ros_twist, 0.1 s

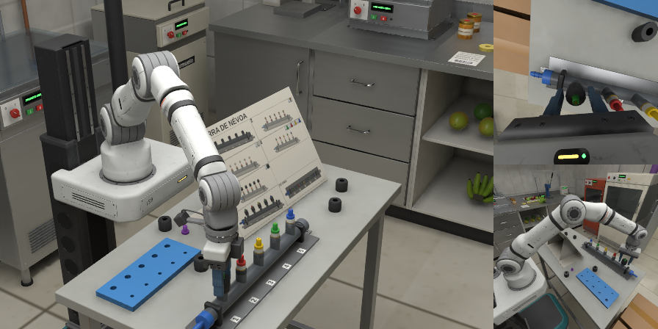R 627 -349 91, 0 0 -100, -32 95 0, 47. Camera 1303 -1326 987, -47 75 -46, 85 53 -1

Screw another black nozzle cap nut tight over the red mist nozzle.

twist: {linear: {x: 0.000, y: 0.000, z: 0.050}, angular: {x: -0.01, y: 0.01, z: 0.08}}
gripper: {position: 0.047}
